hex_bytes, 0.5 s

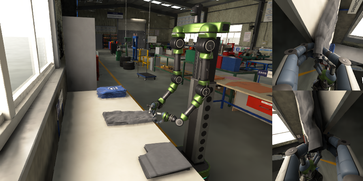R 157 727 1660, -43 39 -81, 19 92 34, 3, tips 0 -9 141, 12 12 144, -12 11 144. L 193 727 1550, -83 38 40, -35 -92 16, 14, tips 0 16 145, 12 -15 146, -12 -15 146. Base. Camera 746, 1 28 96, 100 -3 0

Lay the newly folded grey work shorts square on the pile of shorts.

8028017ED800800800FFF8008138078007E47FF8007DE8007F67FC7FA800800800FFF80072A7B38008A17CD8008A37CC800800800
